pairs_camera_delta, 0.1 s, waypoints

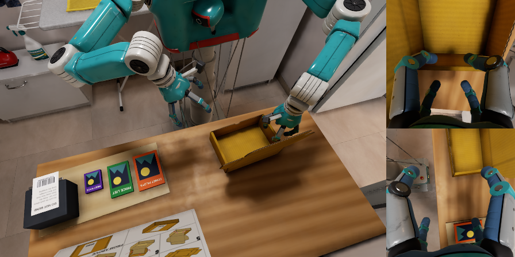R -9 -72 604, 45 42 79, -46 86 -19, 121, tips 0 -67 123, 66 0 123, 0 67 123, -66 0 124. L 296 5 718, -5 51 86, -92 -36 16, 58, tips 0 36 123, 36 0 123, 0 -35 123, -35 0 123. Base. Camera 708, -1 -49 -87

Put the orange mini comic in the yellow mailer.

R: position x=-51 y=+24 z=-15 rotation rx=-1.0 ry=-8.2 rz=+2.3 grip=+1 thumb thumb_x=+0 thumb_y=+0 thumb_z=+0 index index_x=+0 index_y=+0 index_z=+0 middle middle_x=+0 middle_y=+0 middle_z=+0 ring ring_x=+0 ring_y=+0 ring_z=+0 | L: position x=+11 y=-21 z=-9 rotation rx=-4.8 ry=-10.4 rz=+6.5 grip=+1 thumb thumb_x=+0 thumb_y=+1 thumb_z=+0 index index_x=+0 index_y=+0 index_z=+0 middle middle_x=+0 middle_y=-2 middle_z=+0 ring ring_x=-2 ring_y=+0 ring_z=+0 | base forward=+0 left=+0 turn_left=+0.1
